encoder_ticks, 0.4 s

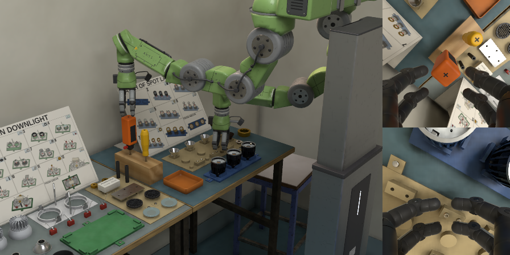R joints -23 -14 53 54 143 113 46, 446 -40 38, -1 0 -100, -50 87 0, 13, tips 18 -14 131, 18 14 131, -18 14 131, -18 -14 131. L joints 10 28 52 30 55 -141 -1, 626 293 257, 0 0 -100, -71 71 0, 52, tips 18 34 147, 18 -34 147, -18 -34 146, -18 34 147. Torso joints 800. Base. Camera -807 1559 995, 61 -69 -39, -75 -66 0
1783,1885,2648,2664,3673,3337,2575,13,18,-14,131,18,14,131,-18,14,131,-18,-14,131,2162,2366,2636,2389,2670,446,2042,52,18,34,147,18,-34,147,-18,-34,146,-18,34,147,800,0,0,2048

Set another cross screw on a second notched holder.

1782,1881,2645,2670,3678,3329,2580,12,18,-14,131,18,14,131,-18,14,131,-18,-14,131,2161,2368,2634,2387,2670,447,2042,52,18,34,147,18,-35,147,-18,-35,147,-18,34,147,800,0,0,2048
